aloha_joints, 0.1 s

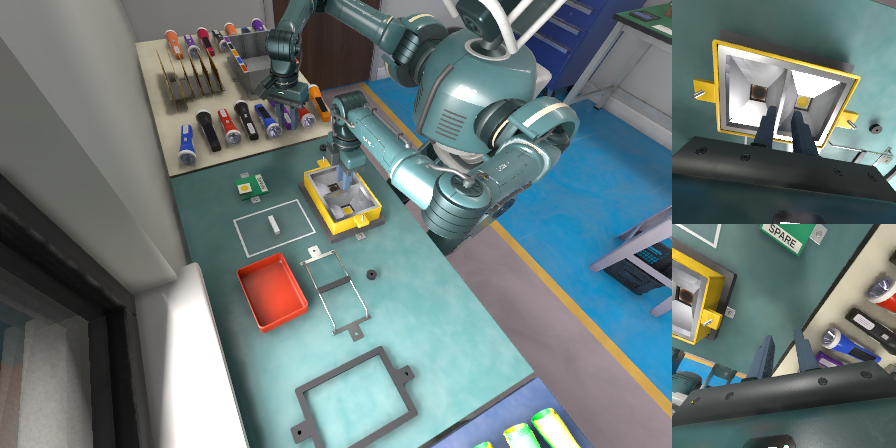R joints 116 50 -110 108 -74 85 12, 434 -224 133, 0 0 -100, 67 -74 0, 28. L joints 98 18 -92 107 98 -89 88, 375 9 99, 0 1 -100, 1 100 1, 22. Torso joints 246. Base. Camera 677 506 690, -30 -52 -80, -90 44 5
[1.715, 0.318, -1.606, 1.865, 1.707, -1.549, 1.536, 0.20, 2.028, 0.879, -1.923, 1.890, -1.299, 1.492, 0.209, 0.26, 0.246, 0.000, 0.000, 0.000]

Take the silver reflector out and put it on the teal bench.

[1.709, 0.312, -1.609, 1.861, 1.699, -1.542, 1.537, 0.20, 2.072, 0.960, -1.959, 1.943, -1.301, 1.508, 0.266, 0.26, 0.247, 0.000, 0.000, 0.000]
